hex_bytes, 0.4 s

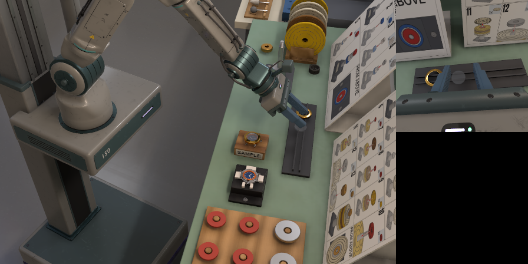R 252 877 981, 72 67 -18, -25 0 -97, 43. Camera 1823, -1 69 73, 100 2 0

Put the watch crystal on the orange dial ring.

78979086980D7F87F39C5
